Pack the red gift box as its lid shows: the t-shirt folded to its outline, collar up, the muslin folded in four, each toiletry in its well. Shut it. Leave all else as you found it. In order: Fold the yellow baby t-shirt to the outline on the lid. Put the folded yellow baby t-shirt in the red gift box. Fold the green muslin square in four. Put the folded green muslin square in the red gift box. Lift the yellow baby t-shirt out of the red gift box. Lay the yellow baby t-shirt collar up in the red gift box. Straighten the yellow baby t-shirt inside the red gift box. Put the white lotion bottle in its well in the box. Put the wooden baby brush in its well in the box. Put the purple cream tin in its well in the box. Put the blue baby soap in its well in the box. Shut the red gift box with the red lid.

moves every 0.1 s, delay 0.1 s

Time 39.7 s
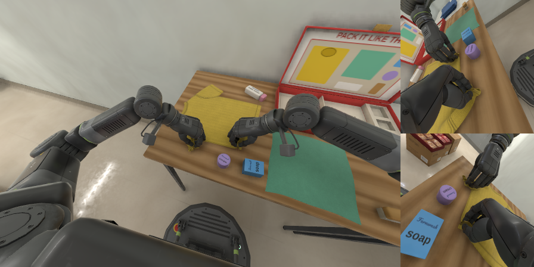C556 R533613308500600500405500532001t516544621i521559624m504559623r488558622l472560609e619571257 L490612310500600500400500507000t516458622i521443624m504443624r488445622l472443609e396587292

L502502499m500505498
R499502499t502520491r500499500 Lt502477489i499515495m500506498r500501500l500501500
Ri499486495m500496498r500499500l500499500 Lr500501500
Rt502521490r500499500 Lt502476489i498515494r500502500l500502500
R500502499m501495499r500499500l500499500 L500502498i498515494m500506498
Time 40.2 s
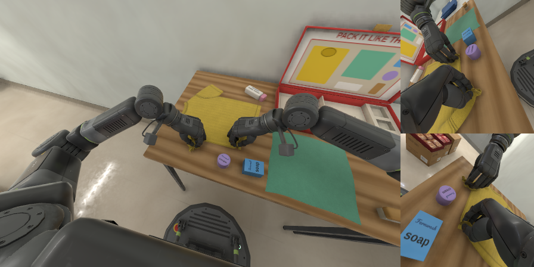C556 R533613309500600500405500532000t517544621i521559624m504558623r488557622l472559609e619571258 L490612310500600500400500507000t517459622i522444625m504445624r488447622l472445609e396587293

Ri499485495 Lt502475488
Rl500499500 Li499516493m501506497r500501500l500501500
Rt502522490r500499500 Li498517493m501507497
R500502499t502522489i499485494m500495498l500499500
Rt502523489i499484494r500498500l500499500
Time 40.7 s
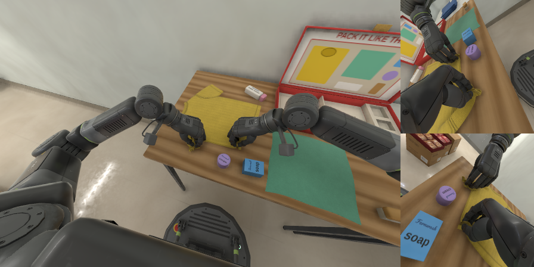C556 R533612309500600500405500532000t517543622i521559625m505557624r488556622l472558609e619571258 L490612310500600500400500507000t516458622i520443625m504445624r488448622l472446609e396587293

Lt503475488r500501500
Ll501501500
Rl500499500
R500502500499500500500 L500501501
R501500501498500501500 L501496503498501501500
R501498502496500501500 L502491506497502501500
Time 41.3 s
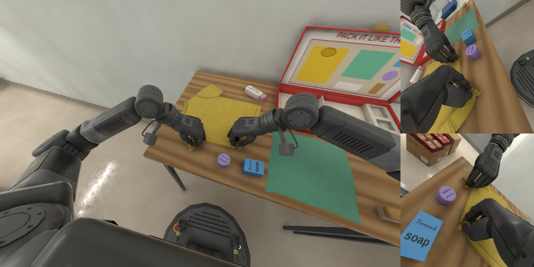C556 R533612309499600499405499532000t517544622i520559625m504557624r488554622l472556609e619571258 L490612310500600499400500507000t515458623i519443625m504445624r488449622l473447609e397587293

R502496503495500501500m500494498 L502487508496502501500t503475488
R502494503495500501500 L502486508496502501500
R502493503495500502500 L503485508497502501500i501519493
R502493503495500502500t502523489i499483494r500499500 L503486508497502501500m500507497
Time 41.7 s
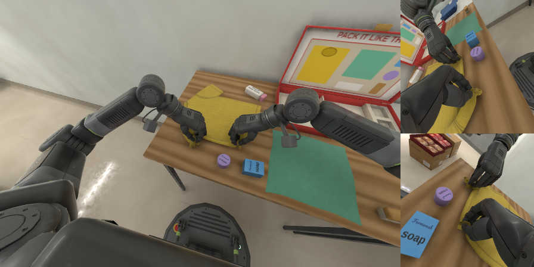C556 R533611309498600493405500532000t517544622i520559625m504556624r488554622l472556609e618571259 L491607313498600494400499510000t515457623i519442626m504445624r488449622l473447609e400586296

R502494503496500502500 L503487509496502500500r500501500l500501500
R502495503496500501500t502523488i500482493l501499500 L504488510496502500500t502475487m500507497
R502495504495500501500t503524488m501494498r500499500 L504489511497502501500
R502495505495500502500 L504489512497502501500i495518492r500501500l500501500
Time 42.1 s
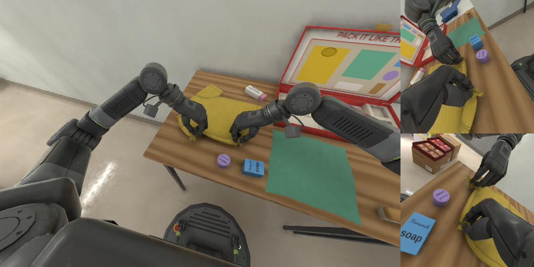C556 R534609311495599486405500532000t517544622i521559625m504556624r488553622l472556609e617570260 L493602317498599489401499513000t517456623i525444626m504447624r488450622l473448609e404584300

R502495504495500502500i498482493l500499500 L503490512496502501500
R502495504495501502500i498481493 L504490512496502501500i496519492
R503495505495500501500 L504491512497502501500
R503496505495500501500t502525487m500494497r500499500 L505492513497502501500
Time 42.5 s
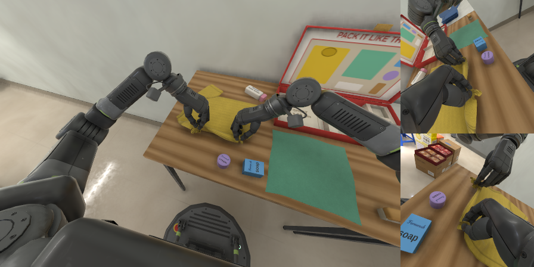C556 R535607312492597479406500533000t517544623i521559626m505555624r488553622l473554609e615570262 L494598322496599484401498516000t515456622i519443626m503447624r488451622l473449609e409582304

R503496505495500501500l500499500 L504493514497502501500
R503497505496500502500 L505494514496502501500
R502497505496500502500 L504496513496502501500
R502498504495500501500 L505497513497502500500
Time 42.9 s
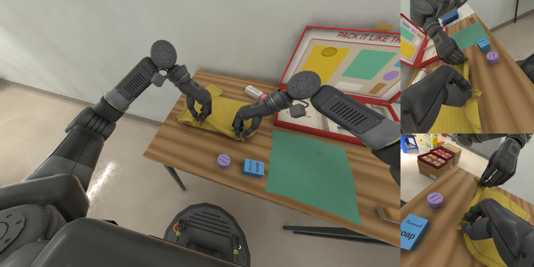C556 R536606315490596472405500532000t518544623i522559626m504555624r488552622l472554609e614570264 L496596328494598479402498519000t515456622i518442626m503447624r488451622l473449609e415580308

R502497505495500501500 L505497514497502500500
R503498505495500502500 L504498515497501501500
R503498505495500502500 L504499514497502501500
R503499504495500501500 L505500513497502501500
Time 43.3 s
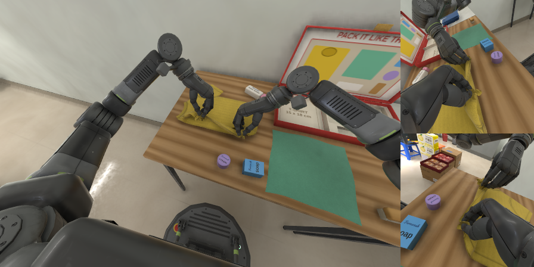C556 R537605317488593465405500533000t518544623i522559626m504555624r488552622l472553609e611570266 L498595334493596474402498521000t515456622i518442626m503447624r488451622l473449609e421579311

R502499505496500501500 L505502513496502501500
R502499505496500502500 L504503513497502501500
R502500504495500502500 L503504513497502501500
R502500503496500501500 L503503511497501501500
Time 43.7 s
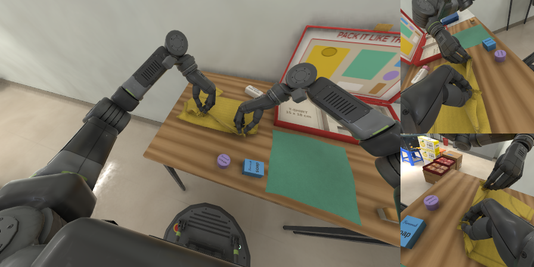C556 R538605319486590459406500533000t518544623i522559626m504555624r488552622l472553609e609571268 L499597339490595469403498525000t515456622i518442626m503447624r488451622l473449609e428577313

hold
R501499500499500500500 L501500501
L500499499
hold
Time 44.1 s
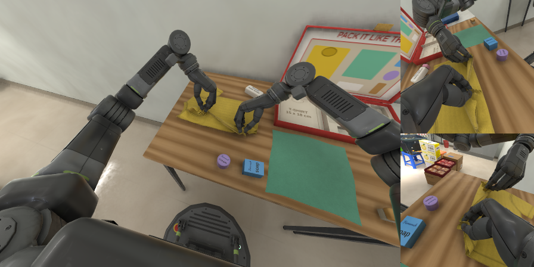C556 R538605320485589456406500533000t518544623i522559626m504555624r488552622l472553609e608571269 L500597341490594467403498525000t515456622i518442626m503447624r488451622l473449609e432576314

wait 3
R500500500499500501500 L500502501499501500500
R501501502497500501500 L501506503497502500500
R502502504495500501500 L502508506496502500500
R502502505495500502500 L502509507496502501500
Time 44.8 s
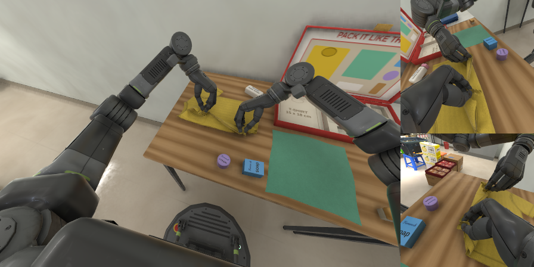C556 R539605320484587454406500533000t518544623i522559626m504555624r488552622l472553609e607572270 L501599343489593465404499527000t515456622i518442626m503447624r488451622l473449609e433576315

R501501504495499502500 L502510508496502501500
R502502504495499502500 L502510507497503501500
R502502504495500502500 L502510507497503501500
R502502505495500501500 L502509507496502501500
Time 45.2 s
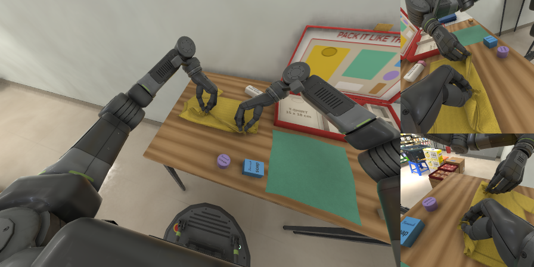C556 R539606322482583447405500532000t518544623i522559626m504555624r488552622l472553609e604572272 L501604346487591460405499530000t515456622i518442626m503447624r488451622l473449609e439575315

R501501504495500501500 L502509506496502501500
R501501503496500501500 L501507505
L500504503499501500500
hold
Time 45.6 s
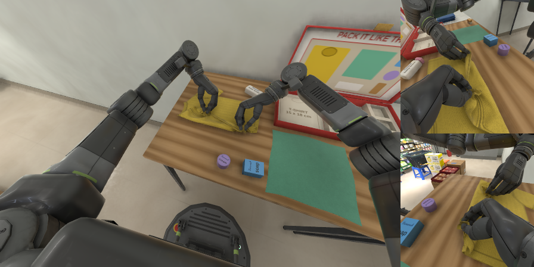C557 R540607324480579442405500533000t518544623i523559626m504555624r488552622l472553609e600573274 L502607348485589456406500533000t515456622i518442626m503447624r488451622l473449609e446573316

R500499499
hold
hold
hold
R499497497502500499500 L499493495502499500500
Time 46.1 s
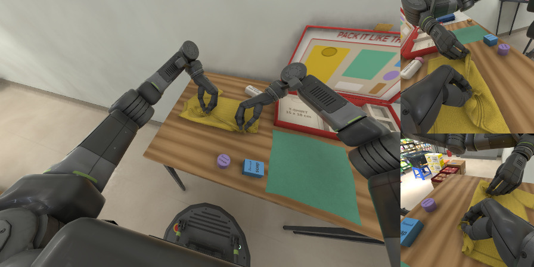C556 R540607324480579442405500533000t518544623i523559626m504555624r488552622l472553609e600573275 L502607349485588456406500533000t515456622i518442626m503447624r488451622l473449609e447573316

R498495495505500499500e507495497 L498487491504498499500
R498494494506500498500 L496484488505497499500
R497494494506500498500 L496485488505497499500
R497495494506500498500 L496486487505497499500
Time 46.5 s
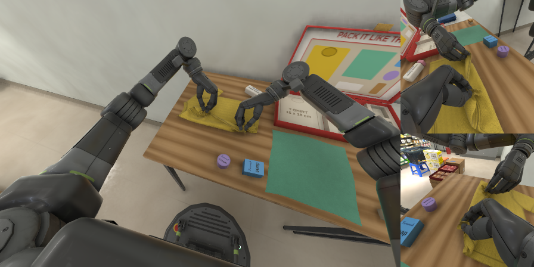C556 R539606323482583447405500533000t518544623i523559626m504555624r488552622l472553609e603572273 L501603346487591460405499530000t515456622i518442626m503447624r488451622l473449609e441575316

R498495494507500498500 L496487487504497499500e480502497
R498496493507500498500 L496488485504497499500e480501497
R497496493506500498500 L496489484505497499500
R497497492506500498500 L495491483505498499500
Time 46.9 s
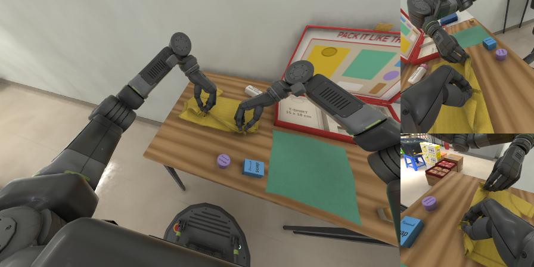C556 R538605321485588455405500532000t518544623i523559626m504555624r488552622l472553609e606571271 L500598340489593466404499526000t515456622i518442626m503447624r488451622l473449609e432576314

R496497492506500498500 L494492484504498499500
R497498492506500498500 L494494483504497499500
R497499492506500498500 L495495482505497499500
R497499491507500498500 L494497481505497499500
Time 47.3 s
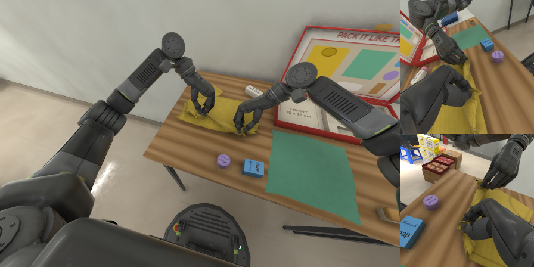C556 R537604319487592463405500533000t518544623i523559626m504555624r488552622l472553609e609570268 L498596334492596472403498523000t515456622i518442626m503447624r488451622l473449609e424578312

R497500490507500498500 L494498481504497499500
R496500491506500498500 L495500481504497499500
R496501492506499498500 L495501482505498499500
R497501492506499498500 L494503482505498499500
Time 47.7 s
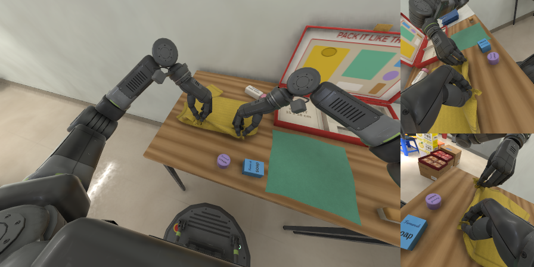C556 R536605316490595471405500532000t518544623i523559626m504555624r488552622l472553609e613570265 L496596327494598479402498519000t515456622i518442626m503447624r488451622l473449609e417580309

R497502491506500498500 L494505482504497499500
R497503491506500498500 L495507482504497499500
R497503491506500498500 L495508482504497499500
R497504492506500498500 L495509483505498499500
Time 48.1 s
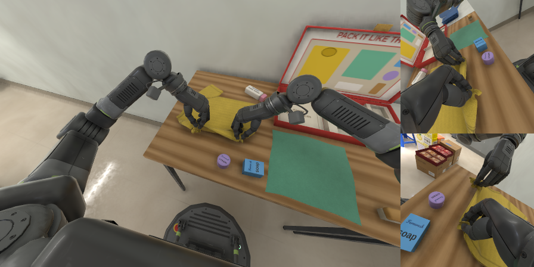C556 R535606313493598480405500532000t518544623i523559626m504555624r488552622l472553609e615570263 L494598320496599485401499515000t515456622i518442626m503447624r488451622l473449609e410582304

R497504493507500498500e506497494 L495510484505498499500
R497504493507500498500 L496512485505497499500
R497503493506500498500 L497512486504497499500
R498504493506500498500 L497513487504498499500
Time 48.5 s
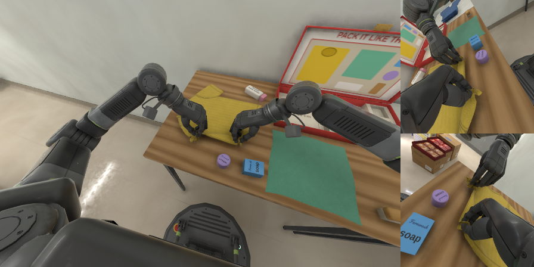C556 R534608311496599489405500532000t518544623i523559626m504555624r488552622l472553609e617569260 L492603315498600492401499511000t515456622i518442626m503447624r488451622l473449609e404585299

R498505494506500498500 L496514488505498499500
R498505495506500498500 L497514489505497499500
R498504495506500498500 L498513490505497499500
R499502496 L499508494
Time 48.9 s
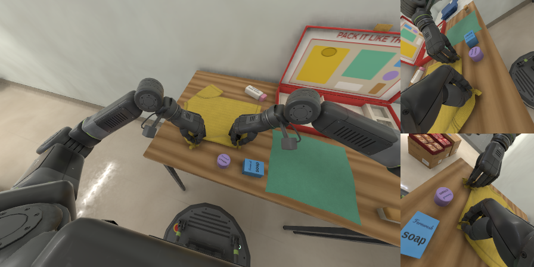C556 R533611309499600497405500532000t518544623i523559626m504555624r488552622l472553609e618570259 L491609310500600498400500507000t515456622i518442626m503447624r488451622l473449609e398587294

L499503497
hold
hold
hold
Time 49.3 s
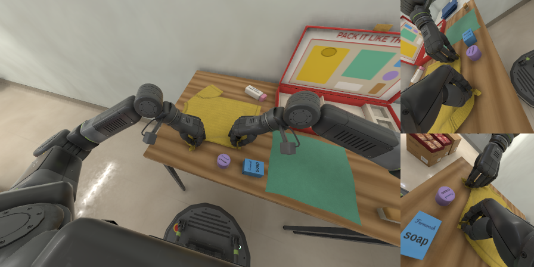C556 R533611308500600500405500532000t518544623i523559626m504555624r488552622l472553609e619570258 L491611309500600500400500507000t515456622i518442626m503447624r488451622l473449609e397588293

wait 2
R500501500 L500501499
R500503500 L500502499
R500504499
hold
Rt501522489i498483493m500496498l500501500 Lt504478490i502519493m501505498r500499500l500499500
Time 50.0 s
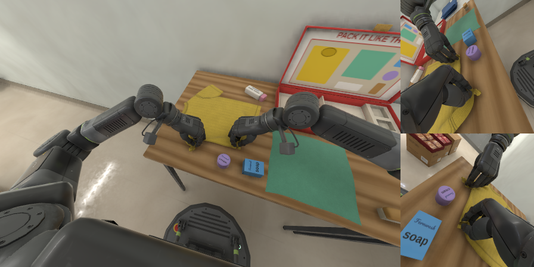C556 R533612309500600500405500532000t518544623i522559626m504554624r488552622l472553609e619570258 L491611310500600500400500507000t515456622i518442626m503447624r488451622l473449609e397588293

R501500499t499510496i498489497m500498500r500502500l500503500 L499501500t502490496i502512495m501502499r500497500l500497500
R502500498t498495501i498498499m500504501r500507500l500505500 L498501500t500505501i502501498m501495501r500493500l500493500
R503500498t497493501m500502501r500505500l500505500 L497501499t499507502i499500499m500496501r500493500l500494500
R503501498t497488501i499503499m500508501r500508500l500506500 L497500499t499512502i500497499m500493501r500493500l499491500
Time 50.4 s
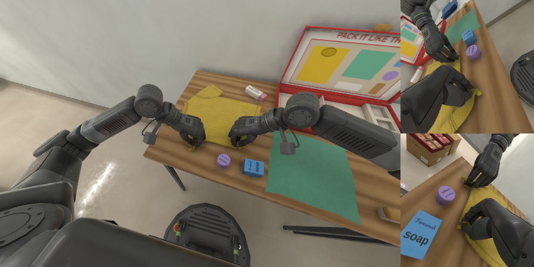C556 R533612309499600500405500532000t517542623i522559626m504555625r488554622l472556609e619570258 L490611310500600500400500507000t516456623i521442626m504446624r488448622l473446609e397588292

Rt498491501i500502500m500504501r500503500 L497500499t499510502i500497500m500495501r500495500l500495500
R502500498t499489501i500506500m500508501r500506500l500506500 L497500499t499512501i500493500m500491501r500493500l500493500
R503500498i500504500r500502500l500503500 L497500499t500504500i500496500m500496500r500496500l500497500
R503501498t500488501i500509500m499510500r500506500l500506500 Lt500505500i500493500m500493500r500494500l500494500
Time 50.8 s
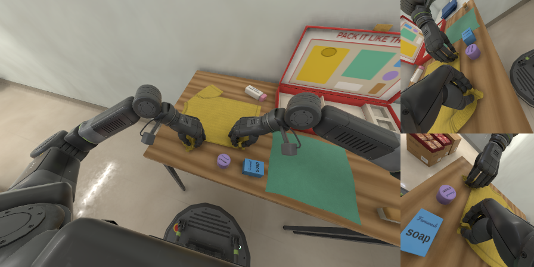C556 R534612308500600500405500532013t515533624i521560625m504561625r488561622l472562609e619570257 L489612310500600500400500507014t515469625i521439625m504439625r488440622l472438609e396587292

R503501499t500493501i500505500m499506500r500502500l500502500 L498499500t500501499m500497500r500498500l500498500
R503500499t500489500i500509500m500510500r500506500l500506500 L498499500t500506499i500491500m500492500r500494500l500494500
R503501498t500492500i500505500m500506500r500503500l500503500 L497500500t500502500i500495500m500496500r500498500l500498500
R503501498t500490499i500504500m500508499r500506500l500506500 L498500499t500505500i500491500m500492500r500494500l500494500
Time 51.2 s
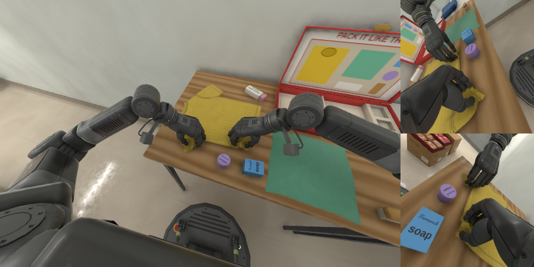C556 R535612308500600500405500532030t514524624i521568625m503570625r488565622l472567609e620570256 L488612310500600500400500507025t515473624i521432625m504433625r488435622l472433609e395587291

Rt501492499m500506499r500505500l500505500 L498499499t500502500i500494500
R502500498t501492500i500502501m500506500r500506500l500506500 L498500499t500505500i500492500m500492500r500494500l500494500
R503500498t501494500i500502500m500505500r500502500l500502500 L498500499t500503500
R503501498t500500501i500501500m500502500 L498500499t500505500i500494500m501493499r500495500l500495500
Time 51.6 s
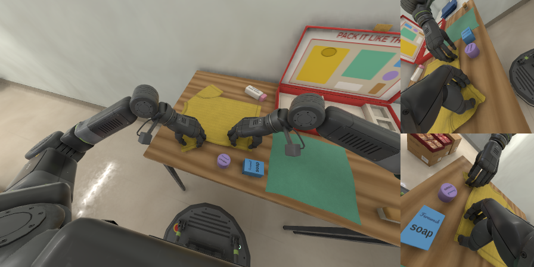C556 R536612308500600500405500532045t515515623i521573625m504578624r488572622l472574609e621570255 L487612310500600500400500507037t515477624i521424625m504425625r488429622l472427609e394587290

R503501498i500505500m500499501r500505500l500505500 L498500499m501496500
Ri500505500l500506500 L498500500t501506500i500495500m500494500r500495500l500495500
R503501498t500501501i500505500 L498500500t501506500m500496500
Ri500504500r500502500 Lt501506500m500498500
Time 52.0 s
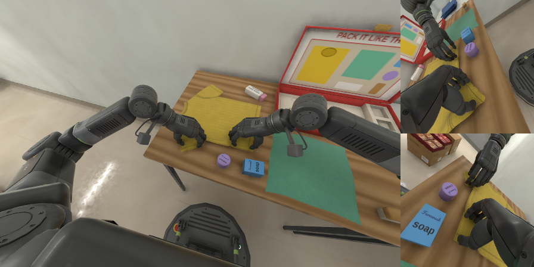C556 R537612308500600500405500532047t515516624i521577625m504579625r488577622l472579610e621570255 L486612310500600500400500507047t515481624i521419625m505419625r488424622l472421609e393586290

L499501499t500499501i500499501m500498501r500501500l500501500
Rt500498500i500501500m501499500 Lt500491500i500504501m500502501
Ri500499500 Lt501483498i500509500m500504500
Rt500497500 Lt502477495i500513499m500507499
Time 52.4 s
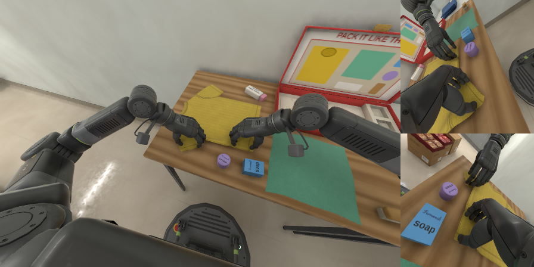C556 R537612307500600500405500532047t515517625i521580625m504578625r488578622l472581610e621570255 L486612310500600500400500507050t515482625i521417625m505417625r488422622l472420609e393586290

Lt501485496r500502500l500502500
Rt500496500i500499500 Lt500495499m500504500r500505500l500505500
Ri500499500 Lt499505502i500502500m499503500r500506500l500506500
Lt499506503i500500501
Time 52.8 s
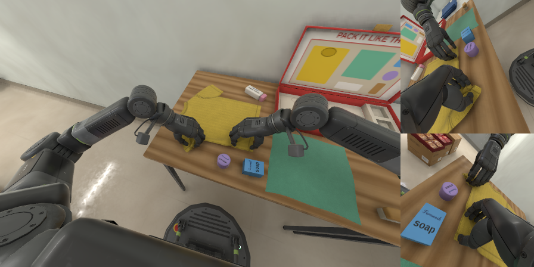C556 R537612307500600500405500532047t515517624i521579625m504578625r488579622l472581610e621570254 L486612310501600500400501507021t517463621i521429624m505424624r488425622l472423609e392586290

Ri500499500 Lt499506502m500501501r500503500l500503500
Rm499500500 Lr500502500l500502500
Rt500497500 Lt500503501m500501501r500502500l500503500
Lr500502500
R501499499t500501500i500497500m500497500r500497500l500498500 L500500499t500502501i500499500
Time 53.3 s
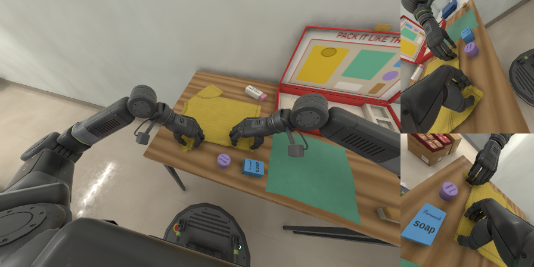C556 R537612307500600500405500532048t515515624i521578625m504578625r488579622l472581610e621570254 L486612310501600500400501507028t515470624i521429625m504426625r488431622l472429609e392586290

R501491499500501500500t500506500m500498500r500494500l500494500 L500493499t500504500i500498500r500499500l500498500
R501483499501503500500t501519497i500491499m500495499 L500486499t500506500i500499500r500497500l500497500
R501484499501507500500t502530493i500486497m501493498r500495500l500495500 L500485499501497501500t500509500i500498500m500499500r500494500l501494500
R501493498500511500500i500486497m501492498r500495500l500495500 L500490499500494501500t500506500i500499500m500501500r500496500l501496500
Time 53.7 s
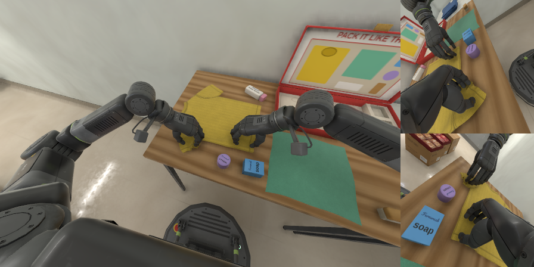C556 R538608307500600500406500535032t515526623i521571625m504574625r488573622l472575610e622569254 L486608310500600500400500506033t515475624i521427625m504426625r488429622l472427609e393585290

R501499498500514500500t499489502i500505501m500501501r500501500l500501500 L500495499500491500500m500501500
R502500499500515500500t498480505i500509502m500502501r500502500l500501500 L500496500500490500500t500499500m500501500r500501500l500501500
R502499500500516501500m500503502r500502500 L500497499500489500500t500494500i500502500
R502499499500516501500t500494502i500501501m500499501r500499500l500499500 L500497499500488500500t500498500m500502500r500502500l500502500
